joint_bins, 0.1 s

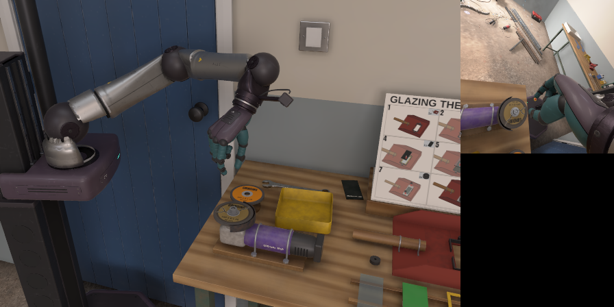R joints -32 71 -95 74 35 98 85, 515 -160 235, 0 0 -100, -72 -70 0, 15, tips 15 25 124, 15 68 126, 6 44 75, -10 40 66, -22 39 60. Torso joints 704. Base. Camera 577 -1032 735, -6 88 -47, 100 6 -2

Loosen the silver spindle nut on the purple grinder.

128 129 128 127 129 128 128 40 128 128 128 128 128 128 128 128 128 128 128 128 128 128 128 122 128 128 128
